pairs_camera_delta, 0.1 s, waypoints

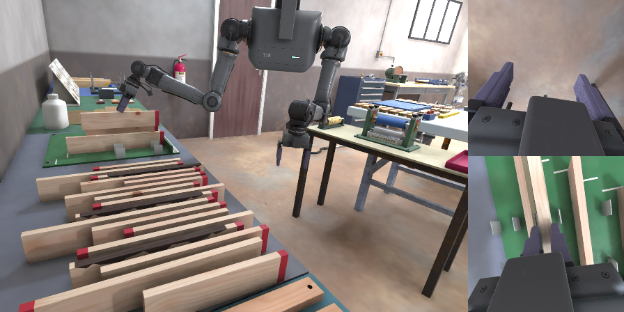R -537 -222 1310, -48 87 9, -47 -34 82, 17. L 225 29 1081, -7 93 35, -99 -9 4, 94. Base. Camera 489, 7 -93 -35

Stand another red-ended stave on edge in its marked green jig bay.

R: position x=-21 y=-13 z=+46 rotation rx=+0.3 ry=+0.1 rz=+0.0 grip=-17 | L: position x=+0 y=+0 z=+0 | base forward=+0 left=-1 turn_left=+0.0
